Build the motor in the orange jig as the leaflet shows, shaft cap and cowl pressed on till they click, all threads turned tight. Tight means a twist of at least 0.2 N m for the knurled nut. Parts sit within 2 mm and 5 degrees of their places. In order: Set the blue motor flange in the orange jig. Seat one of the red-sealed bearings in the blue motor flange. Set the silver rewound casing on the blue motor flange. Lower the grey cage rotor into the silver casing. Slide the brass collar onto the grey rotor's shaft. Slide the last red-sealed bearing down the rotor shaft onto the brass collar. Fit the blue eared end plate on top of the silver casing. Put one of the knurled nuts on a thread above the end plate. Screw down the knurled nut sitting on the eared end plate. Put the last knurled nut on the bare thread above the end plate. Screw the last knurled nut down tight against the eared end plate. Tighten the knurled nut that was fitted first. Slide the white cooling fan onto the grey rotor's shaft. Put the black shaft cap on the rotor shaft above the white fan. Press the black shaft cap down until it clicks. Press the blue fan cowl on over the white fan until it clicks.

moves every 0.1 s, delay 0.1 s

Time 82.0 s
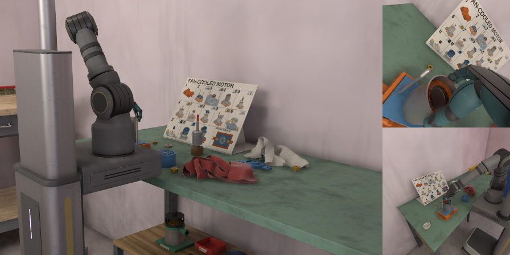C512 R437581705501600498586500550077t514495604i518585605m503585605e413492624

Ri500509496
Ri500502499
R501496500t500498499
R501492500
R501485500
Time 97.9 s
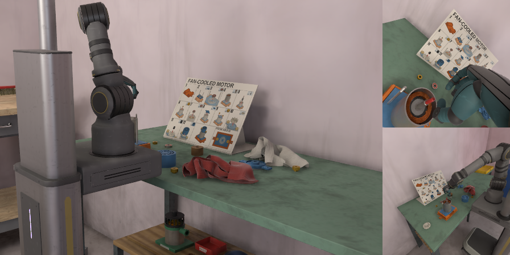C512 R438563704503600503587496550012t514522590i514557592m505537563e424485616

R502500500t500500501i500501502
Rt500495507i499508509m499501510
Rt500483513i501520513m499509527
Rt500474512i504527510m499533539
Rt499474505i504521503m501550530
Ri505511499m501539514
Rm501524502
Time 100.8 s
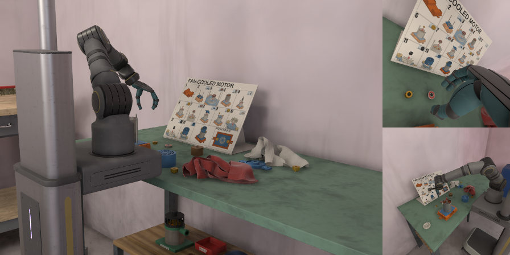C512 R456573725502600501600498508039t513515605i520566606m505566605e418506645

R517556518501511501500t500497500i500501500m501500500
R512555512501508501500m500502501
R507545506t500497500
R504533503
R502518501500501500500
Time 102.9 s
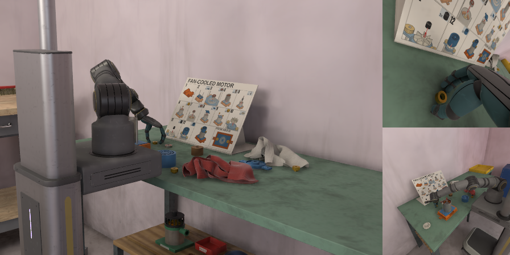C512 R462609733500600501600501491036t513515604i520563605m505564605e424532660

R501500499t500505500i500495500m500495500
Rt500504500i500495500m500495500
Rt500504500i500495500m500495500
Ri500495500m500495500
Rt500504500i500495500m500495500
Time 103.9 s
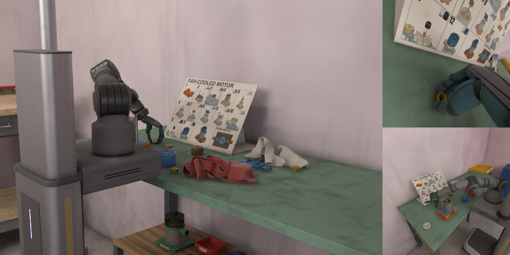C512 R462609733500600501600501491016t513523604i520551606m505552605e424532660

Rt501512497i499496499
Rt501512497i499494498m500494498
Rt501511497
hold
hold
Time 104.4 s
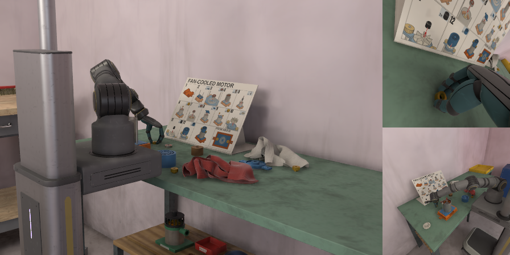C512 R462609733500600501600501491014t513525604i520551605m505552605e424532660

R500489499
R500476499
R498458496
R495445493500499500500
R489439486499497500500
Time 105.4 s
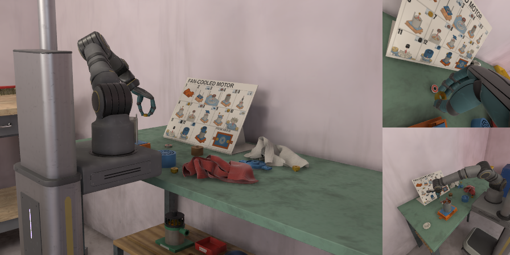C512 R453576722500600501600500498014t513525604i520551605m505552605e417508647

R466459459499492500500
R467465460499492500500
R475483469499494500500
R485501481499496500500
R494509491
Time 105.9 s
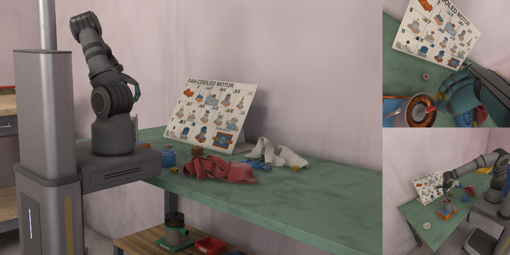C512 R439562706499600501600501509014t513525604i520551605m505552605e416492627

hold
hold
hold
hold
R499501500500500499500
R497504501500500498500
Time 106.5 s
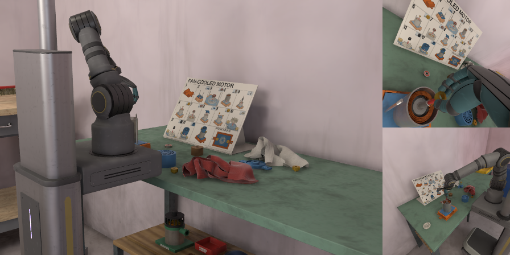C512 R438564705500600500599500510014t513525604i520551605m505552605e415492625

R497511501
R499517500
R501518499
R502515499501500500500
hold
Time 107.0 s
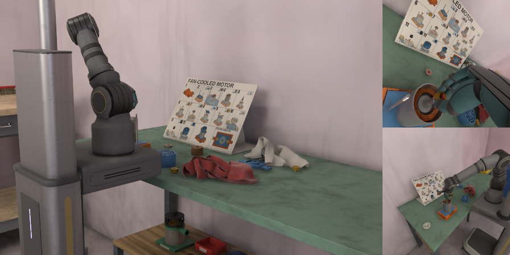C512 R437570705501600500599499510014t513525604i520551605m505552605e413494627

R501504500
R501501500500500500500
hold
hold
R501502499499500500500
R501505499
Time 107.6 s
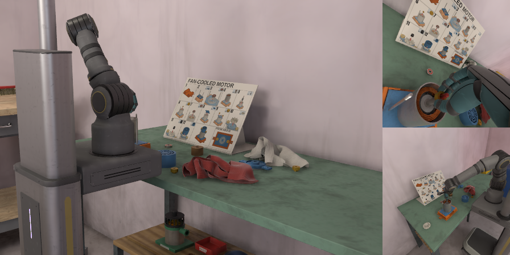C512 R437571705502600500599498510014t513525604i520551605m505552605e413494627

R501508500
R501511500
R501516500
R501521499
R501521500
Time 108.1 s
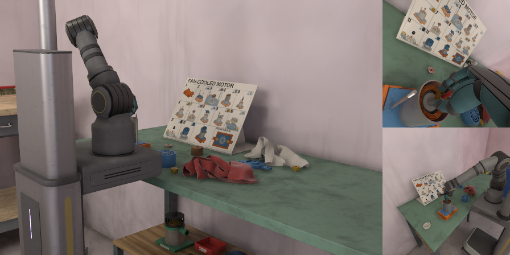C512 R437575705502600500599498510014t513525604i520551605m505552605e412496629

R501516499
R501509500
R501504499500500501500
hold
hold
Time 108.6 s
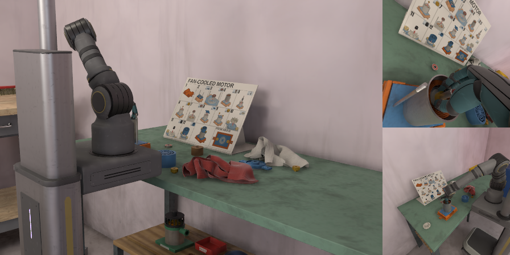C512 R437582705502600500599498510014t513525604i520551605m505552605e410498631

Rt500508498i500496499m500496498
Rt500503500i500499500m500498500
Rt500499500i500501500m500501500
Rt500499500i499501500m500501500
R501500500t500498500i499502500m500502500
Rt500497500i500502500m500502500
Ri500502500m500502500
Rt500496500
Rt500496500
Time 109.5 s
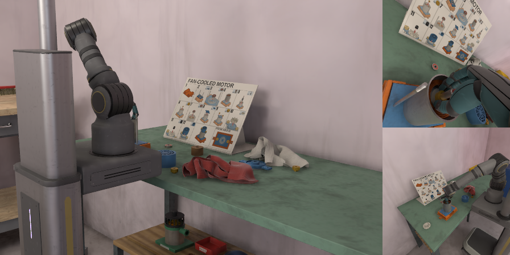C512 R437582705501600499599499510019t513524604i520555606m505555606e410498631

Rt500495500
R501498500m500501500
R501492500t500495501
R501482500t500494501
R501470499
R501461499t500501500i500501500m500501500
R501462499t500503500
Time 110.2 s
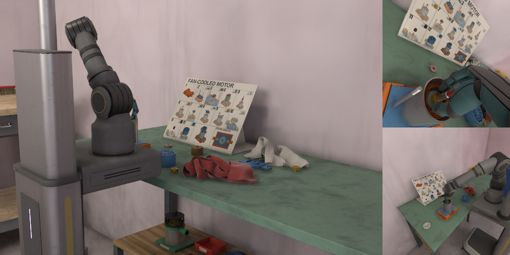C512 R437577705501600500599499510025t513518604i520555606m505556606e412496629

R501469500t500504500
R502481500
hold
hold
hold
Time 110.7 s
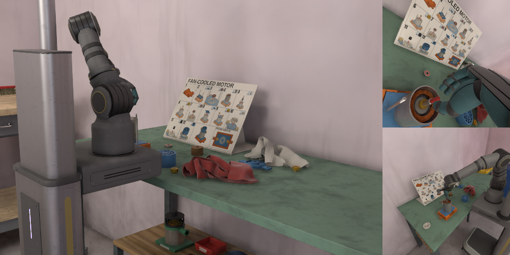C512 R437565705501600499599499510022t513522604i520556606m505557606e415492626

hold
R504491503500501500500t500495500i500506500m500505500
R510485509t500489500i500511500m500511500
R522493522500504500500t500489500i500511500m500511500
R535509532500506500500
R546523537500507500500
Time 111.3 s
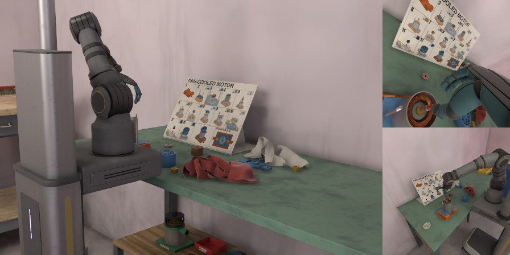C512 R440562708501600500600499509039t513514605i520566606m505566606e415493628

R553528533501508501500
R559530522501508501500
R561531510501508501500
R558537500501507500500
R551544494501506500500
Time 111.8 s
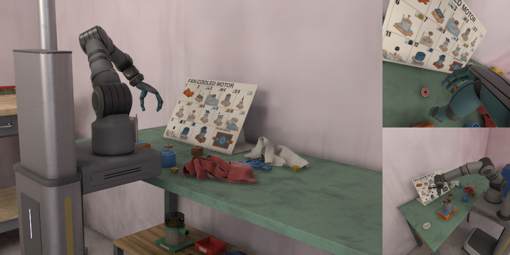C512 R462573720500600499600500497045t513510605i520568606m505569606e420504645

R538553492501505500500
R526557493
R515551496
R508538497
R503522498
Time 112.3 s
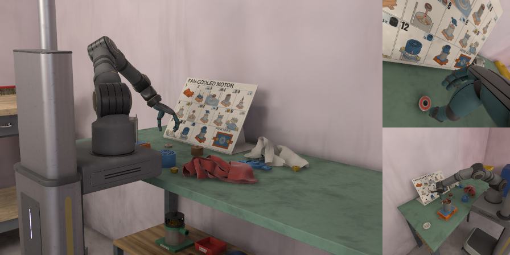C512 R477595718500600500600500490046t513510605i520568606m505569606e424513653

R501510499
hold
hold
hold
R500506499
R499513499500501501500
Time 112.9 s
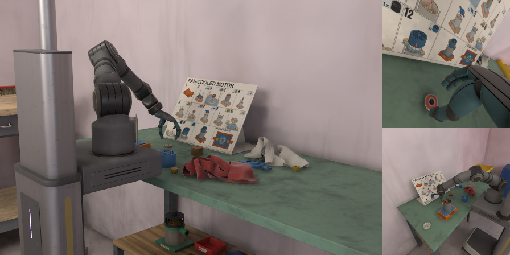C512 R478601718500600500600500490046t513510605i520568606m505569606e424516654

R499518499
R499518500
R500516500
R500512500
R501507499
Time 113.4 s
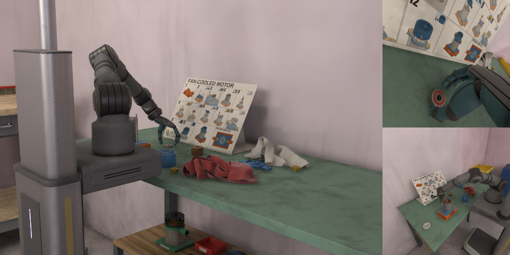C512 R477607718500600500599500489046t513510605i520568606m505569606e424520656

R501503499
R501501499
hold
hold
Rt500506500i500495500m500495500
hold
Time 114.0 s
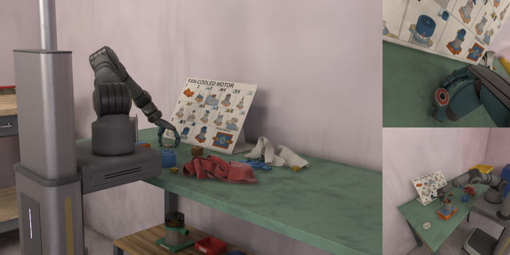C512 R477609718500600500599500489045t513511605i520568606m505569606e424521657

Ri500495500m500494500
Rt500504500i500494500m500494500
Rt500504500i500494500m500494500
Rt500504500i500493500m500494500
Rt499504500i500493500m500494500
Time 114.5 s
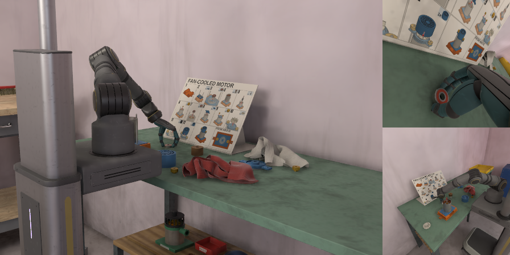C512 R477609718500600500599500489029t513518605i520559606m505560606e424521657

Rt499500500i500497500m500499500
Rt500505499i500497499m500498499
Rt501510498i499496498m500496498
Rt502513497i499495498m500495498
hold
Rt501512497i499494498m500494498
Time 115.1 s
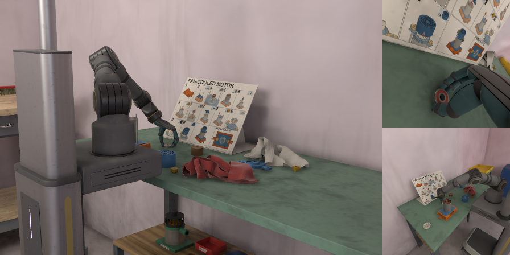C512 R477609718500600500599500489026t513519605i520557605m505558605e424521657

hold
Ri499493499
hold
hold
R501490500
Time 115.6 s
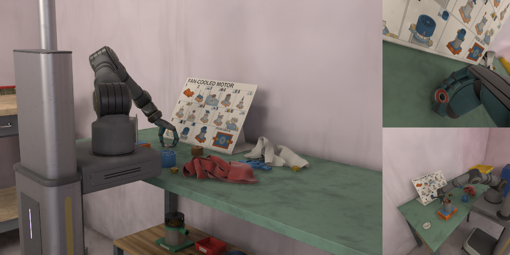C512 R477609718500600500599500489026t513519604i520557606m505558605e424521657

R501478500
R499461499e496481489
R496449498500499500500
R491442496499498500500
R485440494499497500500
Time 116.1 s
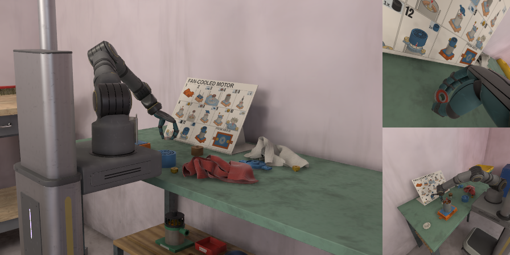C512 R477599718500600500599501490026t513519604i520557606m506558605e423515653

R476442491500496500500
R468446489500495500500
R460453486500494500500
R455459485500493500500
R451465483499492500500
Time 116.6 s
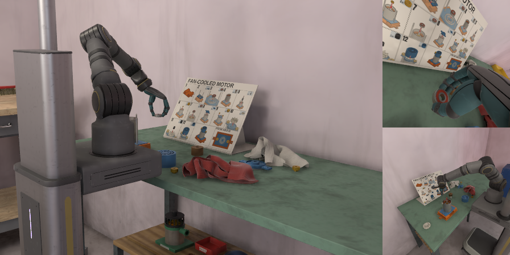C512 R466575714500600500600500496026t513519604i520557606m506558605e420501641

R449469482499492500500
R448474482499492500500
R451481483500493500500
R464495487500494500500
R479507492
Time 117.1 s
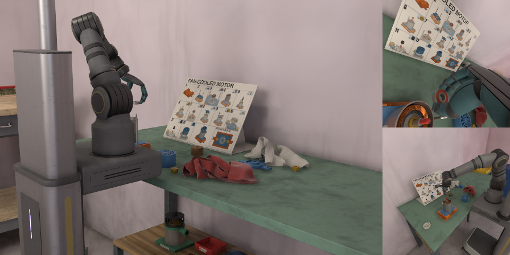C512 R444562707500600500600500508026t513519604i520557606m506558605e417492627

R492511497
hold
hold
hold
hold
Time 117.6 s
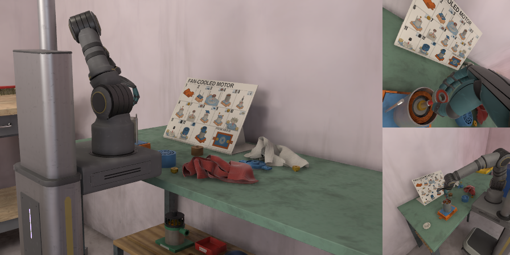C512 R438564705500600500599500511026t513519604i520557606m506558605e415492625

hold
R500505500
R499512499501500499500
R499518499
R500519499
R501514500
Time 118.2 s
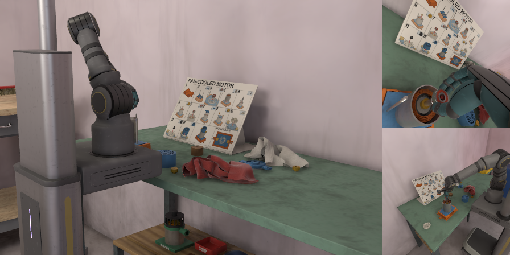C512 R437569705501600501599499511026t513519604i520557606m506558605e414493626

hold
hold
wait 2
R501502500
R501504500
R501506499
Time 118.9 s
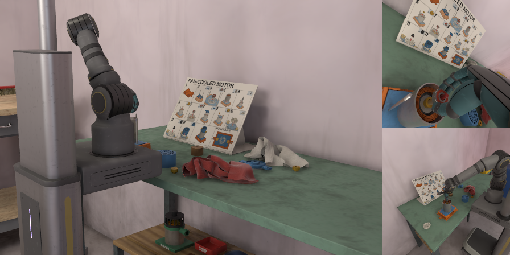C512 R437572705501600501599499511026t513519604i520557606m506558605e413494627

R501506499501500499500
hold
hold
hold
R501507500
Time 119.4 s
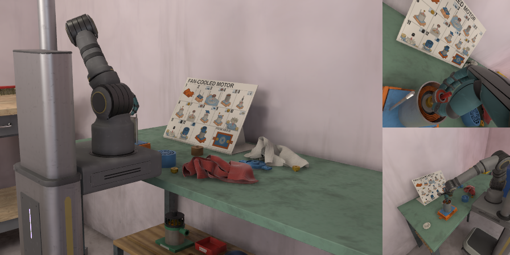C512 R437574705502600502599498511026t513519604i520557606m506558605e412495627

R501514500
R501517500
R501514500
R501509499
hold
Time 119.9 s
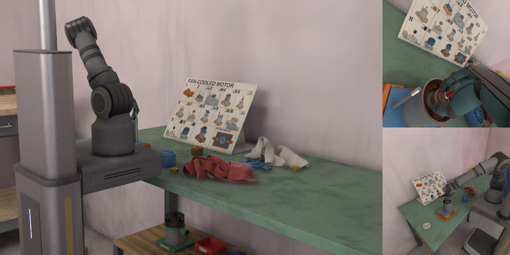C512 R437579705502600501599498511026t513519604i520557606m506558605e411496629

hold
R501500500
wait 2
Rt501506499i500497499m500497499
Rt501500500i500499500m500499500
Rt500499500i500501500m500501500
Rt500499500i500502500m500502500
Rt500498500i500502500m500502500
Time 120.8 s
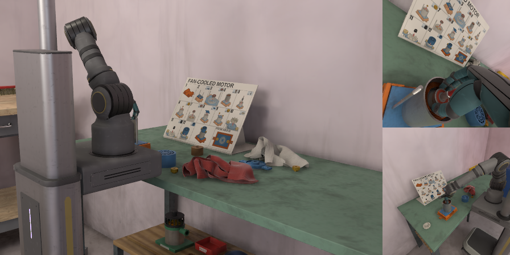C512 R437579705502600502599498511028t513518604i520558606m506559606e411497629

Ri500502500m500502500
hold
Rt500501500m500502500
R501497500
R501491500
R501483500
